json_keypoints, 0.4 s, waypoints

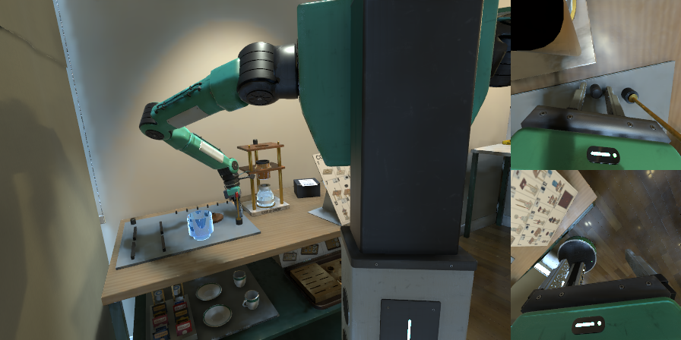R 480 -368 472, 0 0 -100, 0 -100 0, 110. L 482 432 29, -7 -19 -98, -98 -18 10, 36. Base. Camera -578 164 461, 96 17 -22, 16 -98 -7
{"right": {"points": [480.1, -367.9, 591.6, 479.8, -302.8, 471.6, 479.8, -432.8, 471.5]}, "left": {"points": [490.1, 454.5, 146.4, 454.3, 426.6, 31.9, 509.4, 436.6, 26.0]}, "base": [0.0, 0.0, 0.000]}

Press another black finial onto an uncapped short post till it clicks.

{"right": {"points": [479.6, -367.8, 591.8, 479.4, -302.8, 471.8, 479.4, -432.8, 471.7]}, "left": {"points": [489.9, 455.1, 146.3, 471.9, 430.4, 29.8, 491.8, 434.1, 27.7]}}
